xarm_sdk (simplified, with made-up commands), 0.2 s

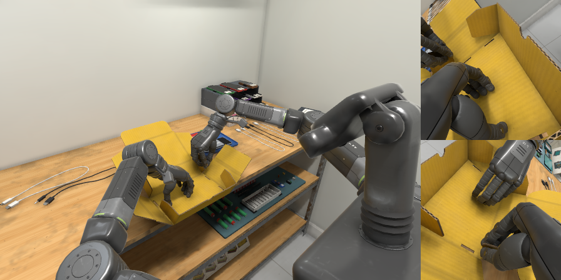R 633 -105 878, 0 0 -100, 2 100 0, 0, tips 15 37 125, 21 51 126, 4 52 125, -12 51 122, -28 52 110. L 583 47 837, 1 0 -100, -1 100 0, 54, tips 16 -13 124, 20 -81 125, 4 -82 125, -12 -84 122, -27 -82 111. Base. Camera 53 392 1384, 66 -59 -47, -66 -75 3
right.set_servo_cartesian([633.4, -104.5, 878.2, -179.7, 0.1, 179.0])
right.set_gripper_position(0)
right.move_thumb(15.2, 37.0, 124.7)
right.move_index(20.9, 50.7, 125.7)
right.move_middle(3.8, 52.3, 125.1)
right.move_ring(-12.3, 51.3, 122.2)
right.move_little(-27.8, 51.7, 109.5)
left.set_servo_cartesian([583.3, 46.7, 837.0, 179.9, 0.4, -179.6])
left.set_gripper_position(474)
left.move_thumb(16.0, -13.3, 124.1)
left.move_index(20.4, -81.4, 124.8)
left.move_middle(3.8, -82.3, 124.7)
left.move_ring(-12.2, -84.1, 121.6)
left.move_little(-26.5, -82.0, 111.0)
base.move(0.0, 0.0, 0.0)

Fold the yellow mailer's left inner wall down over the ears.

right.set_servo_cartesian([634.7, -102.6, 877.0, -179.7, 0.0, 179.0])
right.move_thumb(22.2, 80.0, 97.7)
right.move_index(18.9, 25.7, 111.7)
right.move_middle(4.8, 42.3, 119.1)
right.move_ring(-11.3, 44.3, 119.2)
right.move_little(-27.5, 48.9, 109.4)
left.set_servo_cartesian([581.6, 49.8, 819.9, 177.8, -0.2, -179.9])
left.set_gripper_position(497)
left.move_thumb(15.5, -12.0, 124.2)
left.move_index(21.2, -82.4, 125.6)
left.move_middle(3.9, -83.1, 125.6)
left.move_ring(-12.3, -83.9, 121.6)
left.move_little(-27.9, -85.6, 108.9)
